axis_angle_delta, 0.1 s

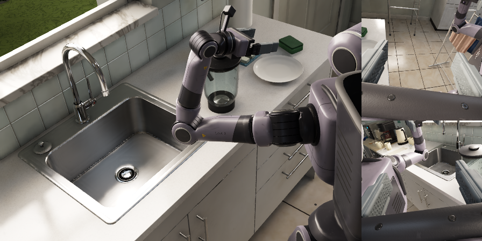R 291 -70 385, -13 99 -7, 99 13 -2, 94. L 270 274 394, 44 -85 -28, -88 -47 2, 94. Camera -871 529 1085, 76 0 -64, -7 -99 -8

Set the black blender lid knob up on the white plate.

right position: 0.0 0.0 0.0
left position: 2.2 -1.2 -0.1; rotation: 0.30 0.94 0.15 6.6
